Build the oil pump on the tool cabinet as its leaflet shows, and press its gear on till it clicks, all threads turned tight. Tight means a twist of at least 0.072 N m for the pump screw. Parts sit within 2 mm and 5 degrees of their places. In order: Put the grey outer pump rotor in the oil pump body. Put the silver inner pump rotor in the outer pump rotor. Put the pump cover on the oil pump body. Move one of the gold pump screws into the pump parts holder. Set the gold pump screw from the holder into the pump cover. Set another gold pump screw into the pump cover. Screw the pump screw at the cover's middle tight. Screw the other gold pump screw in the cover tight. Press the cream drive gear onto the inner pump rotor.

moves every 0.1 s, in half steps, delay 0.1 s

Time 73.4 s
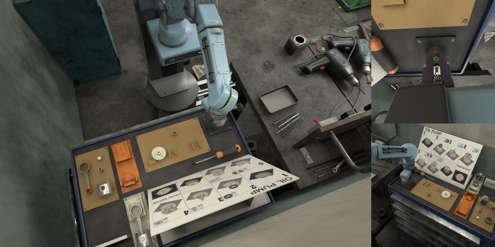C566 R533712342500600500451500587012e516637419

R499500502500500500488
R498500504
R495500506
R491500509
R490500513
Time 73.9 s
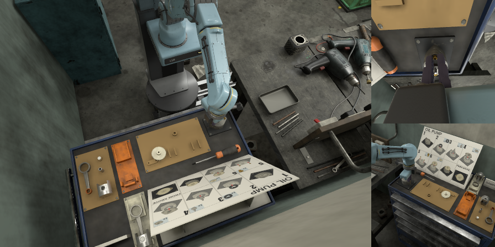C566 R533712342500600500451500587008e516636419

R485500518502502501500
R487500518503516499500
R487500518504530502500
R489500519505538502500
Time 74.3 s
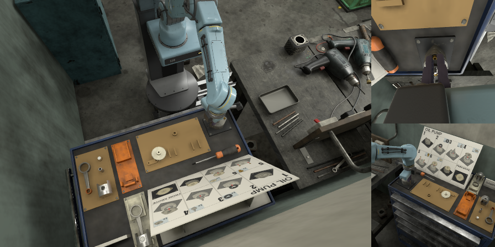C566 R533712342501600497457503590007e516635421

R491500520508540501500
R490500522508538501500
R492500523506538501500
R494500523506538501500
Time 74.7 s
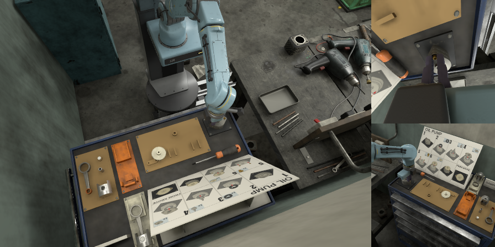C566 R532712342501600497480503598007e518635421

R495500522508540501500
R496500523508540501500
R498500523506538501500
R500500524506538501500
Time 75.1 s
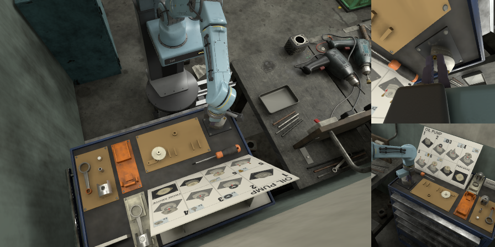C566 R532712342500600497508503600007e520636422

R501500522506536501500
R503502523507524499500
R503502521
R501502512
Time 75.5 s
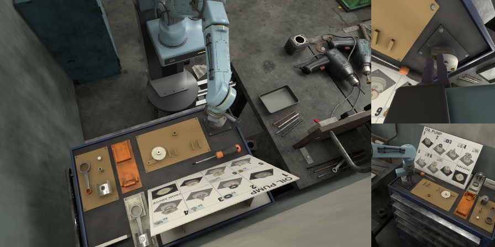C566 R532712342500600497531503595007e523636422

R499502502506500501510
R499502497506500501505
R500500496
hold
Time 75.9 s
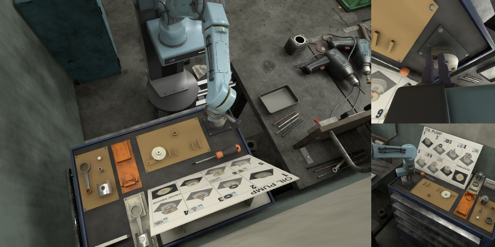C566 R532712342500600499532501595012e522638421

hold
hold
hold
hold
R493494497500496500500
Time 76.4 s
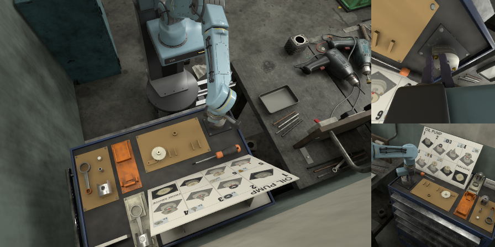C566 R532712342500600500532500595012e522638420

R481486489499488502500
R455478473498468505500
R429472459496450509517
R406476446494434513500
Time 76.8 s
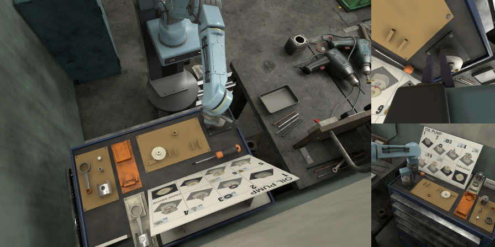C566 R525709337497600499515502599012e519639418

R394484438493424515500
R391496435493422515500
R391504435494422513500
R392512438494424513500
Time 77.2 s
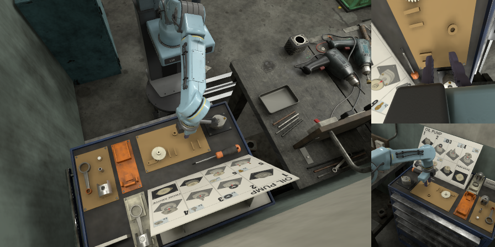C566 R499706322490599489452505587029e503645409

R401520442494432513500
R430520457495448511500
R457518474495466506500
R483508488497486503500
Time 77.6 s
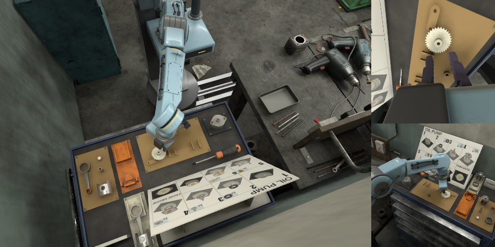C566 R482710312489598481421503561029e492651404

R495504496
R500502500500500500500
hold
R500500500
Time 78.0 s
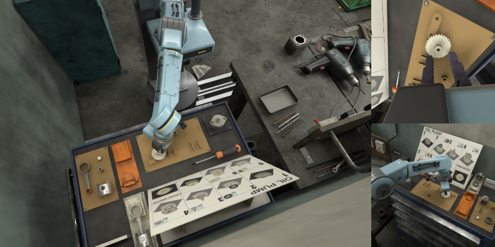C566 R482711312489597480420503560029e491652403

R500510496
R498520495
R498526495501500498500
R498528495
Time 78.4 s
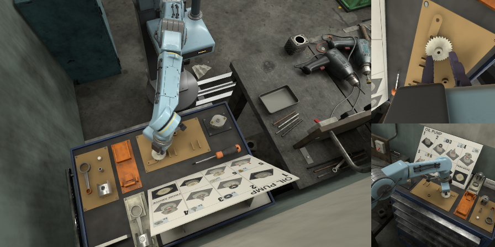C566 R481714311490598480420504560029e491654402

R498524495
R499514497
R497506501
R494502504
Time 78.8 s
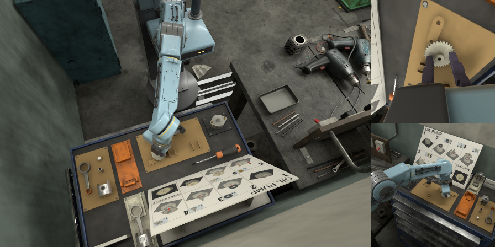C566 R481718310490598481420504560029e491656401

R497500503
hold
hold
R500500500500498500471
hold
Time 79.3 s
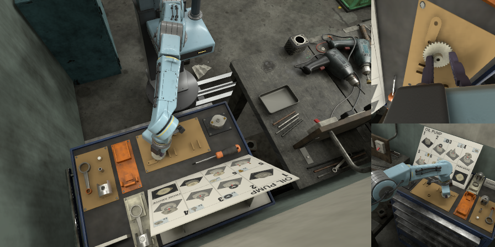C566 R480718311490598481420504560029e490655402

hold
hold
hold
hold
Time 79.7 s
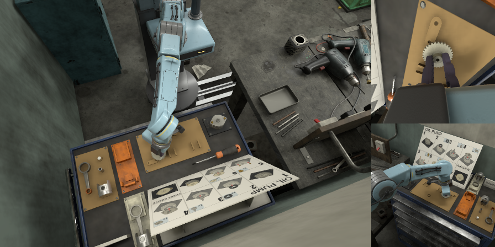C566 R480718311490598480419504559017e490655402

hold
hold
R500494500
R504486502
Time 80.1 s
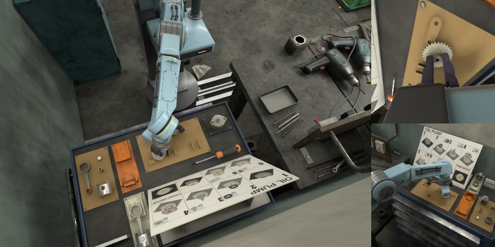C566 R480718311490598481419504559016e490655402

R512472508502498501500
R526458516502492501500
R549448527503486499500
R569444540504480500500
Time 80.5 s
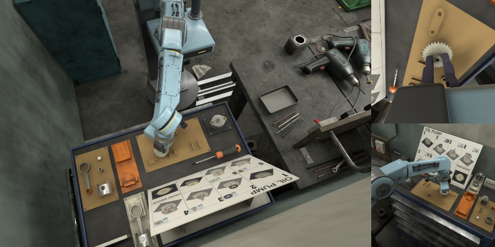C566 R484711313491598481417503556016e492651404

R587452551506474501500
R598460556507472499500
R601474557507470499500
R603484558507468499500
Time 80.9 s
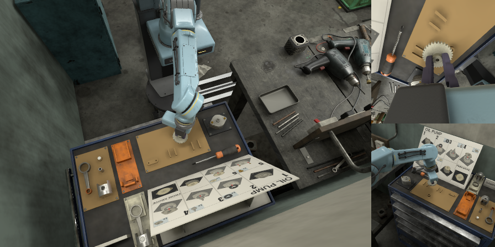C566 R507700326495599484407501535016e501636415

R604494561506468501500
R602502560506470501500
R600514556507472499500e526482525
R591520550505474498500e523490517
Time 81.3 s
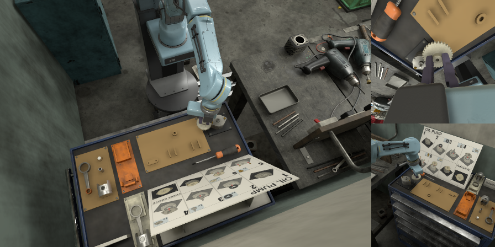C566 R530701340499599488401500513016e509630423

R565520536504480500500
R540516523503488499500
R517510510
R505504502500498500500
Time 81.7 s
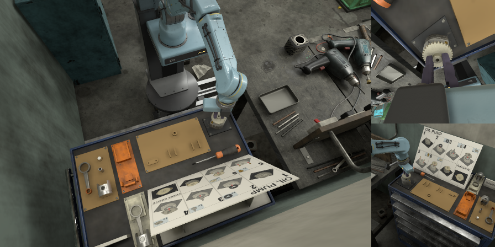C566 R540704345501600490400501503016e512630424

hold
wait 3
R501502498
R501506498
R500510500
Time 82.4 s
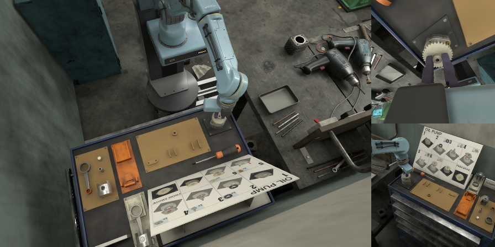C566 R540704345500599490400501502016e512630424

R500510500
R500510500
R500510500
R500512500
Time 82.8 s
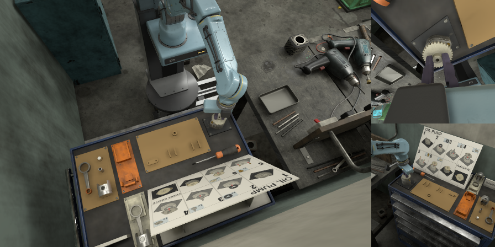C566 R540706345500599490400501502016e512630424

R500510500
R500508500
R500506500
hold
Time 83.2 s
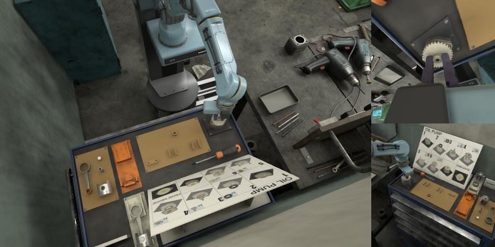C566 R540709345500599490400501502016e512631423

hold
R500508500
R500514500
R500520500
R500524500
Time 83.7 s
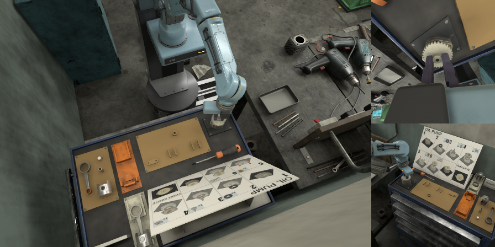C566 R540709345501599489400501502016e512631423

R500526500
R500528500
hold
R500526500
R500520500
R500512500
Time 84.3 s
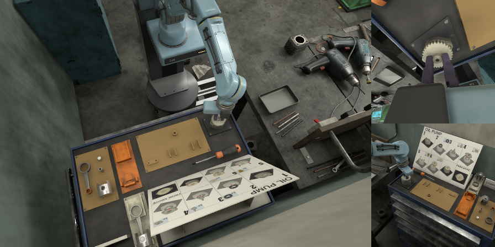C566 R540709345500599489400501502016e513631423

R500504500
R500498500
R500496500
hold
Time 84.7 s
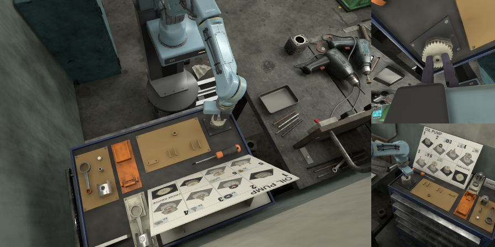C566 R540709345500599490400501502016e513631423

hold
R500496500500500500510
R500496500500500500507
hold
hold
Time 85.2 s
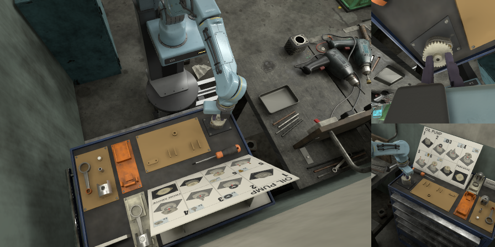C566 R540708345501599490400501502023e512631423

hold
hold
R502496501
R504490502
R502476501
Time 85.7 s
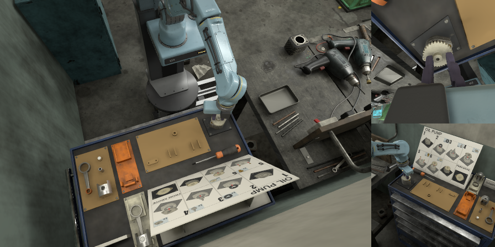C566 R540708345500600490400501502023e512631423

R498460504
R495442511
R492422523
R485420537500500500516
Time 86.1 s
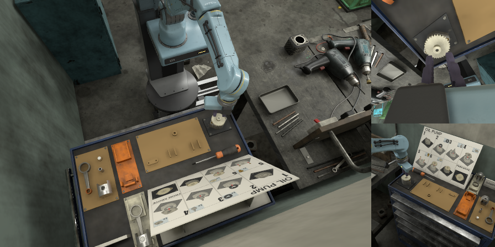C566 R540699346500599490400501502023e512628426

R479430552
R479452552
R484476541
R491494524
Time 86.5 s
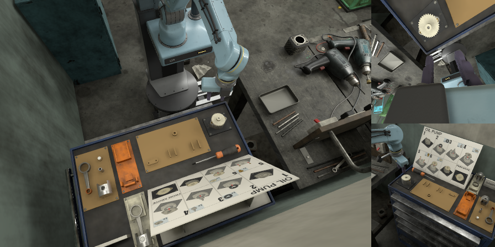C566 R536684357501599489400501502039e507617439

R495498511
hold
hold
hold
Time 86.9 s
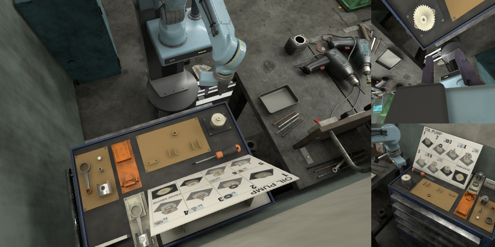C566 R535683360500599490400501502039e507616440

hold
hold
hold
hold
